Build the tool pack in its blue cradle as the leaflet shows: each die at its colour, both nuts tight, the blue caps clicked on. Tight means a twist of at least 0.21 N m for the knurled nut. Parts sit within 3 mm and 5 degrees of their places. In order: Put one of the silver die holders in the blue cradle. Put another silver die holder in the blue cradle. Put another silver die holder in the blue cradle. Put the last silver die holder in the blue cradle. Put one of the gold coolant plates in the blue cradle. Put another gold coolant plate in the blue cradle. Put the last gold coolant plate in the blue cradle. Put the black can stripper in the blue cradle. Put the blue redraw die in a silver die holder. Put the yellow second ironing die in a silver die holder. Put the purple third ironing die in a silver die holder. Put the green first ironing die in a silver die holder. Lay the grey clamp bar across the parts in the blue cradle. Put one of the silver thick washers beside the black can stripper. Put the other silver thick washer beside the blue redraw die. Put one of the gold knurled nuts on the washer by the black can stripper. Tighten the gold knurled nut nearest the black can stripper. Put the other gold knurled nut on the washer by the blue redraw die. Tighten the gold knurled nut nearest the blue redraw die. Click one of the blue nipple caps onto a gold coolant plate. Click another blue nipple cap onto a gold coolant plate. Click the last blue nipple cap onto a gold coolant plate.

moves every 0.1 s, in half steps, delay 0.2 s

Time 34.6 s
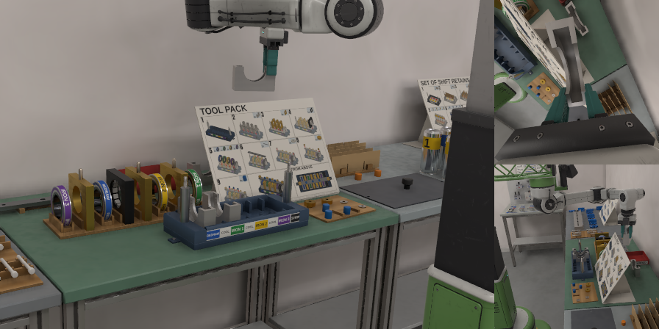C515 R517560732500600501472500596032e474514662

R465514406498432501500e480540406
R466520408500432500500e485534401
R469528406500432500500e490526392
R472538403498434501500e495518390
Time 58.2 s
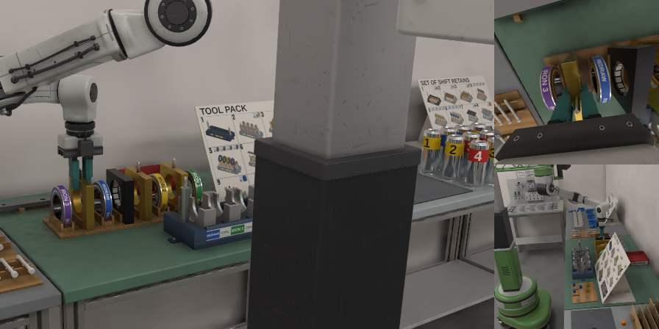C515 R405620632500600499583500556020e385547554

R502380499e479438499
R507376501
R520386504
R548414509
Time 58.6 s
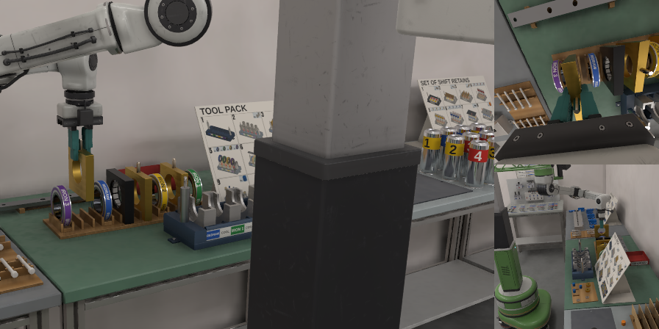C515 R406596632500600500583500556020e381535554

R578444512
R604472516500498500500
R618488518e515500579
R626496519
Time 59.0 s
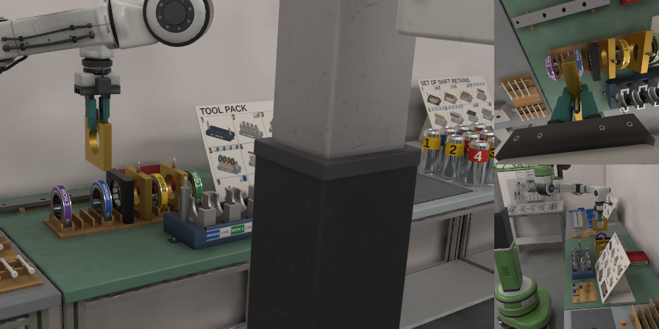C515 R421584635500600500583500556020e381530563

R627496518
R627494518502498499500
R627494518
R627496518
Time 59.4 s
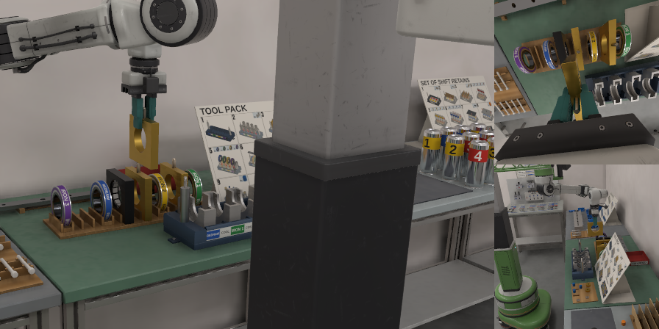C515 R449583639500600500582500557020e388532584

R627496518e569504605
R626496519500498500500e576500602
R626496519e588500598
R627496516e595504590
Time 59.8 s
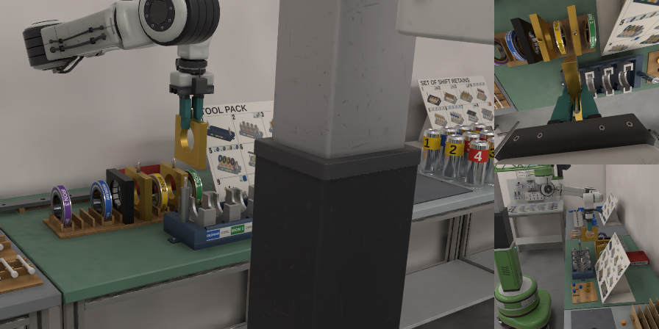C515 R476583643499600500582501558020e403534607

R622498516502498499500e598506578
R609510516e590508562
R590526513e577514543
R559544508e552522522
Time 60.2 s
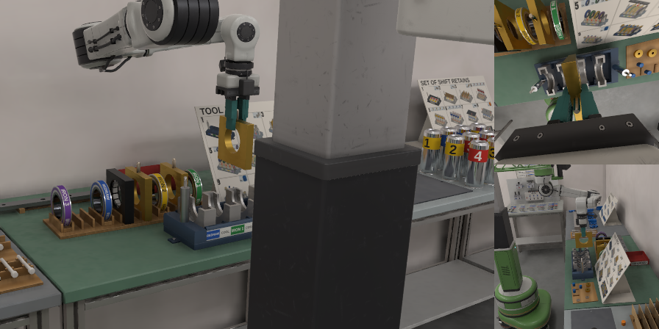C515 R502584647499600500581500559020e424535624

R533558505e529526506
R512566501
R503566501
R498560501
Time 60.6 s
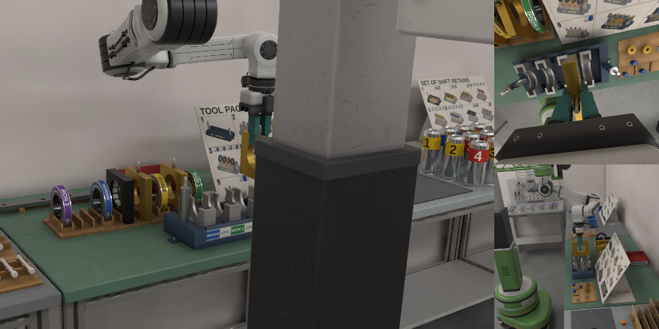C515 R511595648500600501581500559020e431539627

R499550498
R499526498
R499506498
hold
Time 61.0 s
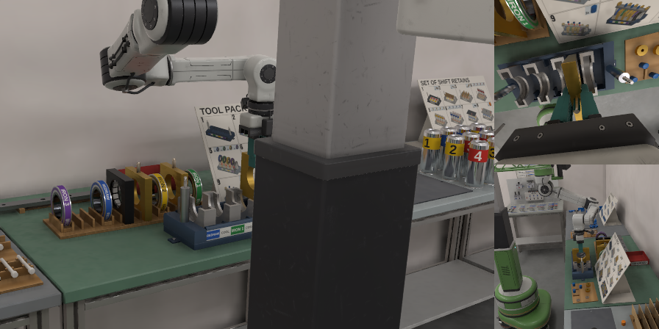C515 R511608648500600500581500559020e432547625

hold
hold
hold
R500494500
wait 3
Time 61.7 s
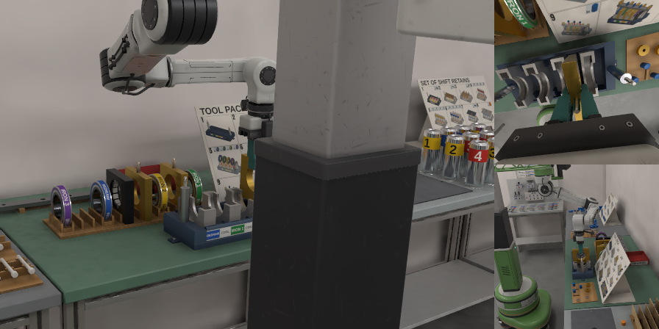C515 R511608648500600501581500559020e432547624

R500504500
R499514498
R499522498498498501500
R500524500
R500524500
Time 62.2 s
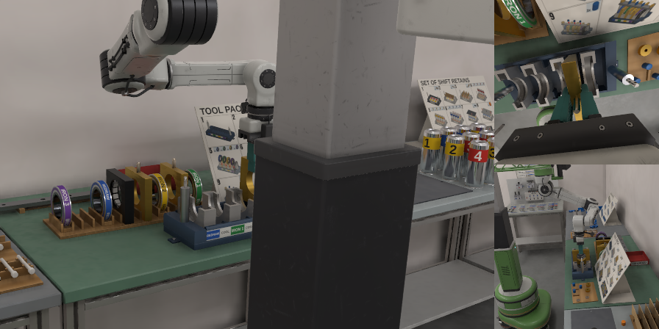C515 R511611648499600500581500559020e432549624

R500522500
R499520498
R500516500
R500512500
